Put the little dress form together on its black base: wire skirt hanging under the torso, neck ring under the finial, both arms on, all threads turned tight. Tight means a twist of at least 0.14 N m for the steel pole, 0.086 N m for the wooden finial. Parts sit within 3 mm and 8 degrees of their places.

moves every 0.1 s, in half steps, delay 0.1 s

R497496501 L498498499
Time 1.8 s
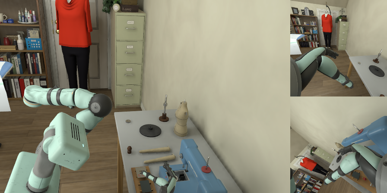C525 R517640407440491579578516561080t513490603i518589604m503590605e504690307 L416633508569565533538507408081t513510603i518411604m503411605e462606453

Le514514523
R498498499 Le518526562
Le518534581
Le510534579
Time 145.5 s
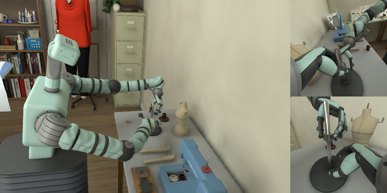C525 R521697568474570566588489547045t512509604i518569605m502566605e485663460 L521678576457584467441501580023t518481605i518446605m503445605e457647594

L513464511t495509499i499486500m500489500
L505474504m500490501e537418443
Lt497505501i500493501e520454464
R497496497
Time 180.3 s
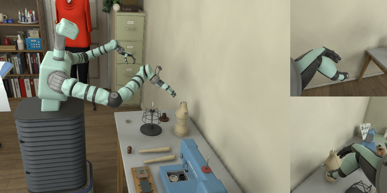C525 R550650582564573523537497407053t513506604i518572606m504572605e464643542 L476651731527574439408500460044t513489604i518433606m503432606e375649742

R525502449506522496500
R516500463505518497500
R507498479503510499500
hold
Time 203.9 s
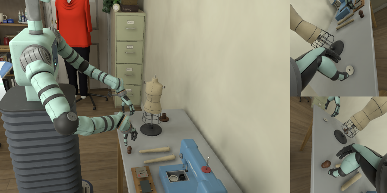C525 R489691515500600500553500585046t513510605i518569605m503569605e432621444 L480694596500600500415500553044t513489604i518433606m503432606e399635645

hold
hold
L499498504
hold
R497496501
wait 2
R499518508501500498500i500499500m500499500 L502522501t500503501i500497500m500497500
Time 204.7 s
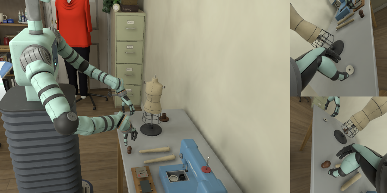C525 R489691515500600500553500585046t513510605i518569605m503569605e432621444 L480694596500600500415500553044t513489604i518433606m503432606e399635645

R500540513t500506499i500496500m500498500 L506546502
R501546509t500502500i500498500e495532528 L506550502t500502500
R500542506t500504500i500497500 L502546501
R497536503t501513498i500491499m500495499 L499540502
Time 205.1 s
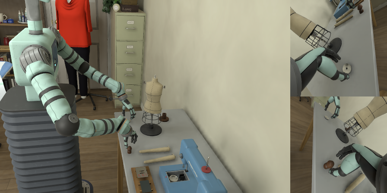C525 R490699517500600500553500585041t513513604i518566605m503567605e431627449 L482703597500600500415500553049t513492605i518430606m503430606e401637640

R496534501t500502500i500498500m500499500 L497530501
R498532499t500497500i500501500m500499500 L497514501
R498528499m500500501 L498502499
R498516499 Li500499500
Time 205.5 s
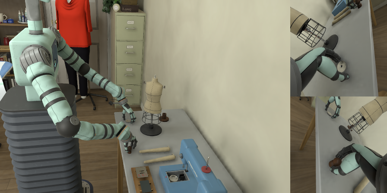C525 R490706517500600500553499585034t513517604i518563605m503565605e431630452 L482709597500600500415500553049t513492604i518430606m503430605e401637638

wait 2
Lm500499500
Rt500503500i500498500m500497500 Lt500497500i500502500m500502500
R499496502t500505500i500496500m500495500 Lt500495500i500504500m500505500
Rt500505500i500496500m500495500
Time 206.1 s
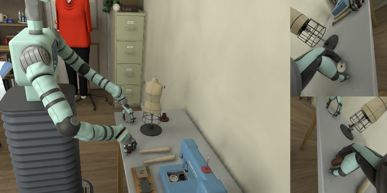C525 R490709517500600500553500585037t513514604i518564605m503564605e431631453 L482709597500600500415500553049t513492604i518430606m503430605e401637638

Rt500504500i500496500m500495500 L496502501t500495500i500505500m500505500
Rt500504500i500496500m500495500 Lt500495500m500505500
Ri500496500m500494500 Li500505500m500505500
Rt500504500i500496500m500494500 Lt500496500m500505500
